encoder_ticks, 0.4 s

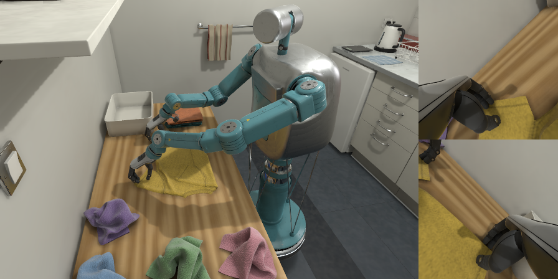R joints 44 16 -32 82 13 -72 29, 617 -178 21, 0 0 -100, 100 0 0, 25, tips 15 27 124, 21 67 125, 4 67 125. L joints 78 11 -88 49 46 -50 53, 686 107 21, 0 0 -100, -100 1 0, 25, tips 15 -27 124, 21 -67 125, 4 -67 125. Torso joints 277. Base. Camera 584 962 772, -18 -81 -56, -98 21 0
2548,2235,1683,2979,2201,1230,2381,25,15,27,124,21,67,125,4,67,125,2939,2176,1049,2609,2571,1484,2654,25,15,-27,124,21,-67,125,4,-67,125,277,0,0,2048

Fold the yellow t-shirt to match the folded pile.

2546,2234,1682,2973,2199,1237,2381,25,15,27,124,21,68,125,4,67,125,2935,2172,1049,2599,2569,1490,2652,25,15,-27,124,21,-67,125,4,-67,125,277,0,0,2048
